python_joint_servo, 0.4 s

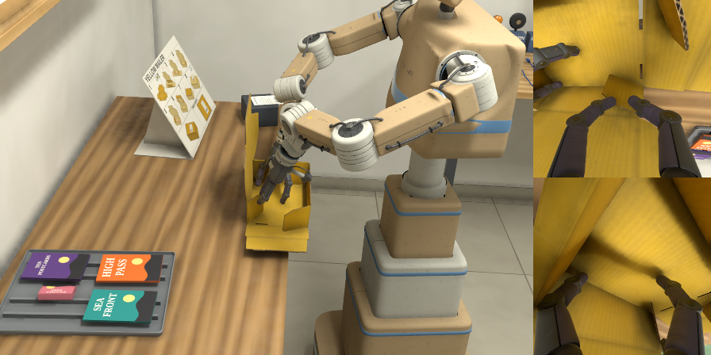R joints 68 8 -94 75 -59 -29 25, 434 -53 18, 26 18 -95, -55 84 1, 101, tips 0 -59 146, 0 59 147. L joints 68 18 -83 86 -61 -33 42, 469 77 77, 36 -25 -90, 23 96 -18, 17, tips 0 17 146, 0 -16 147. Torso joints 559. Base. Camera 597 1700 1048, -7 -87 -49, -100 7 3
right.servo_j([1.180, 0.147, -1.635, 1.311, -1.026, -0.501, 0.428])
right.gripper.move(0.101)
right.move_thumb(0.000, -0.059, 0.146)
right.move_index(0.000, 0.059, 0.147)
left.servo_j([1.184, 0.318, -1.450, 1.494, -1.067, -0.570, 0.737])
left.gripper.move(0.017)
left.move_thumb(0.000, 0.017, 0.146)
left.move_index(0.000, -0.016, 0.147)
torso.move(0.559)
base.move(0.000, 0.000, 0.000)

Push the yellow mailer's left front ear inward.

right.servo_j([1.163, 0.135, -1.654, 1.278, -1.001, -0.497, 0.398])
right.gripper.move(0.086)
right.move_thumb(0.000, -0.049, 0.148)
right.move_index(0.000, 0.048, 0.148)
left.servo_j([1.138, 0.654, -1.391, 1.836, -1.032, -0.443, 0.586])
left.gripper.move(0.016)
